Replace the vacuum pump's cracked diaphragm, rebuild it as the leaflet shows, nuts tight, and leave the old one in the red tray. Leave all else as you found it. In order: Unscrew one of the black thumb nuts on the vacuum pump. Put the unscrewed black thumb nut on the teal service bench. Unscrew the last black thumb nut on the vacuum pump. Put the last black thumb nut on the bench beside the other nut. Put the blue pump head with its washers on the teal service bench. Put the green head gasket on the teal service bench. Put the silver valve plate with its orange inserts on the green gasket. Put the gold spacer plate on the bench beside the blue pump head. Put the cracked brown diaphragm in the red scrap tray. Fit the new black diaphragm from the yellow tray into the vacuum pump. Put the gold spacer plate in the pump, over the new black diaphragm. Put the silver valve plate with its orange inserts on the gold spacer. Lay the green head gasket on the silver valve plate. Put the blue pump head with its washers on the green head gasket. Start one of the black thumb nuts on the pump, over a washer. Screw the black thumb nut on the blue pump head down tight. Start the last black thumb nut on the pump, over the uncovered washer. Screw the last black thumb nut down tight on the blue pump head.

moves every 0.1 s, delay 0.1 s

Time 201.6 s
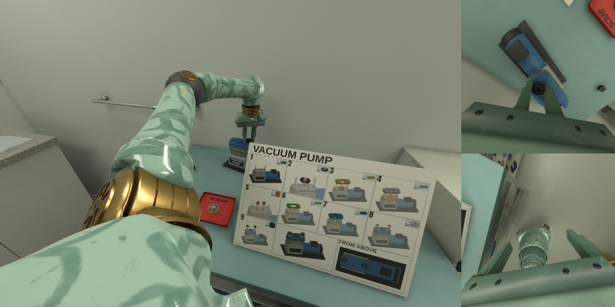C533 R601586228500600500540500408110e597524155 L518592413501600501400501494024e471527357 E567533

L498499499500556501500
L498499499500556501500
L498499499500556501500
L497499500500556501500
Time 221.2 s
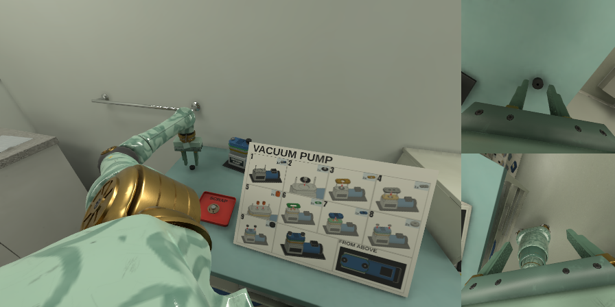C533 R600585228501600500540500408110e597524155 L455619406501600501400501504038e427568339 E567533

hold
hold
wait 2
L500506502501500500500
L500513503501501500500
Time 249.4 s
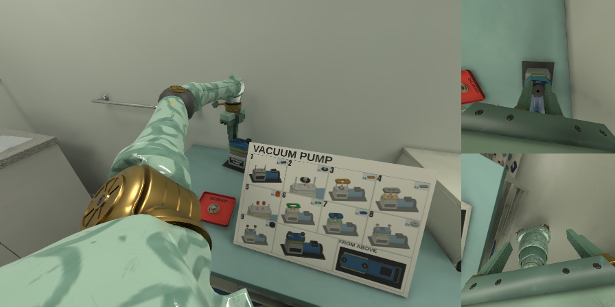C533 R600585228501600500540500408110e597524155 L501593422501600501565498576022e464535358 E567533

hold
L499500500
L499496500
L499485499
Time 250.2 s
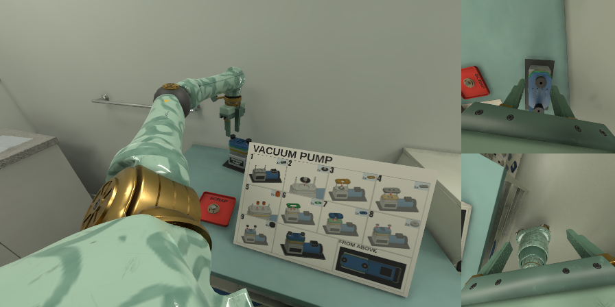C533 R600585228500600500540500408110e597524155 L501584419501600502564498577050e461534358 E567533

L490485451
L491486450
L492488457e481522492
L493491468499501501500e486507494
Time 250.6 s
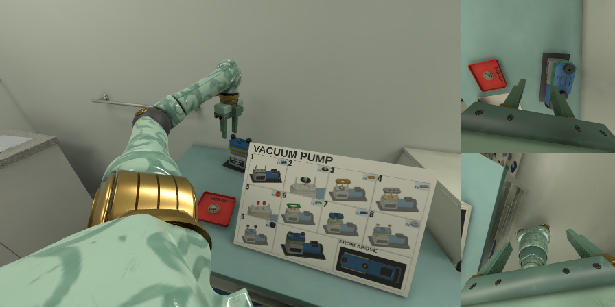C533 R600585228500600500540500408110e597524155 L498578400502600502564497577050e446550354 E567533

L495494479499501501500e490499496
L497497490e495498498
L499500497
hold
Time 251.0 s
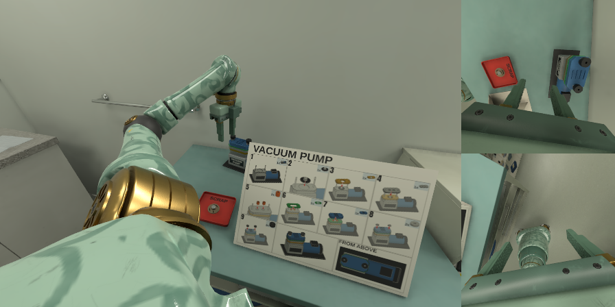C533 R600585228501600500540500408110e597524155 L496575390501600502564497577050e441552352 E567533

hold
hold
hold
hold
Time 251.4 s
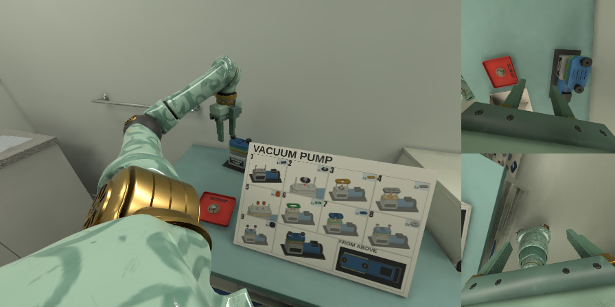C533 R600585228501600500540500408110e597524155 L496575390501600502564498576050e441551352 E567533

hold
hold
hold
hold
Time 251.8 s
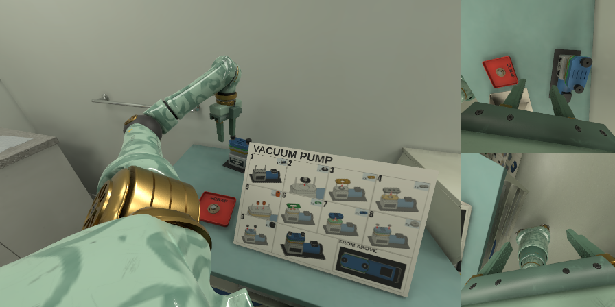C533 R600585228501600500540500408110e597524155 L496575390501600501564498576050e441551352 E567533

hold
hold
hold
hold
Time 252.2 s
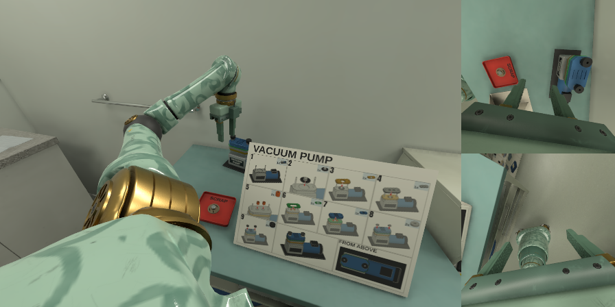C533 R600585228501600500540500408110e597524155 L496575390501600501564498576050e441551352 E567533

done
